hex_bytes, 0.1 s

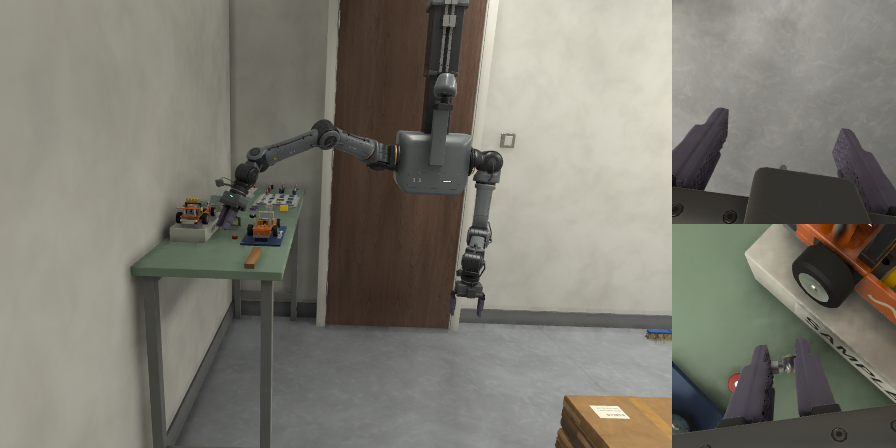R -394 429 1595, -35 87 -36, -80 -7 60, 22. L 541 742 1611, 0 100 0, -100 0 3, 94. Base. Camera 1325, 1 25 97, 100 -5 0

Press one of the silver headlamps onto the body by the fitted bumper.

7E88557357B37A48E0FF9800800800800800800000800800800
